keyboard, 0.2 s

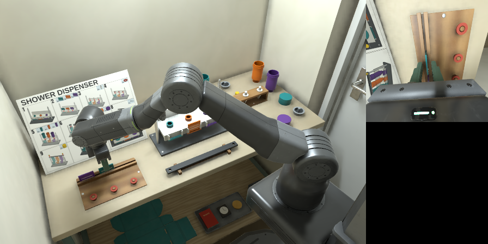R -317 853 715, 0 100 0, 44 -1 -90, 22. Base. Camera 907, -2 67 74, 100 3 0

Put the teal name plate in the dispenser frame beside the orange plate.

> f6 w1
